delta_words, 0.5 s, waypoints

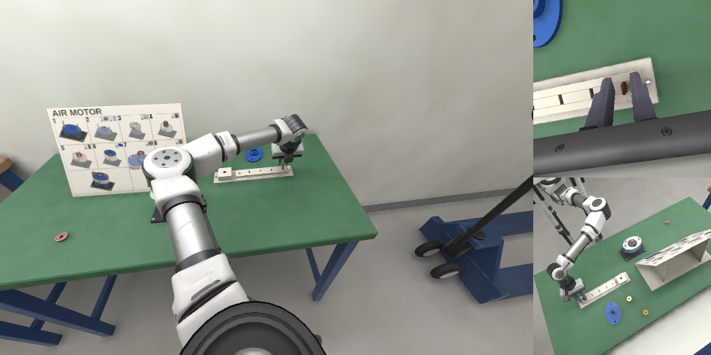R 68 493 619, -6 91 42, 99 0 14, 20. Camera 548, 0 69 73, 100 0 0

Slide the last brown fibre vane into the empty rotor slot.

R right 0 close 20
